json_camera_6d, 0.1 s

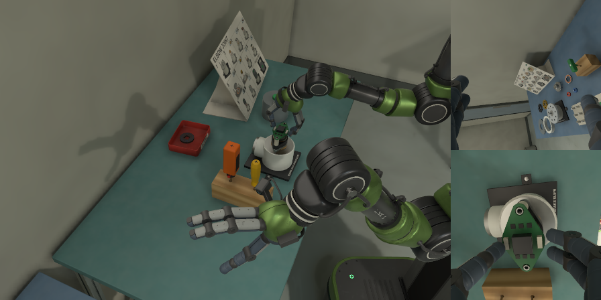R 193 -78 1361, -8 69 72, 90 36 -24, 48, tips 0 -33 146, 12 32 146, -12 32 146. L -19 161 660, -92 39 5, 30 62 72, 126, tips 0 75 145, 12 -74 147, -12 -74 147. Base. Camera 1888, 0 -72 -70
{"right": {"position": [0.193, -0.078, 1.361], "rotation": [0.421, -0.633, 0.650, 0.903, 0.358, -0.237], "gripper": 0.048, "thumb": [0.000, -0.033, 0.146], "index": [0.012, 0.032, 0.146], "middle": [-0.012, 0.032, 0.146]}, "left": {"position": [-0.019, 0.161, 0.660], "rotation": [-0.247, -0.678, 0.693, 0.305, 0.624, 0.719], "gripper": 0.126, "thumb": [0.000, 0.075, 0.145], "index": [0.012, -0.074, 0.147], "middle": [-0.012, -0.074, 0.147]}, "base": [0.000, 0.000, 0.000]}

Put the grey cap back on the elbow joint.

{"right": {"position": [0.193, -0.086, 1.354], "rotation": [0.421, -0.633, 0.650, 0.903, 0.358, -0.236], "gripper": 0.049, "thumb": [0.000, -0.034, 0.146], "index": [0.012, 0.032, 0.147], "middle": [-0.012, 0.033, 0.147]}, "left": {"position": [-0.018, 0.161, 0.660], "rotation": [-0.247, -0.677, 0.693, 0.306, 0.624, 0.719], "gripper": 0.126, "thumb": [0.000, 0.075, 0.145], "index": [0.012, -0.074, 0.147], "middle": [-0.012, -0.074, 0.147]}, "base": [0.000, 0.000, 0.000]}
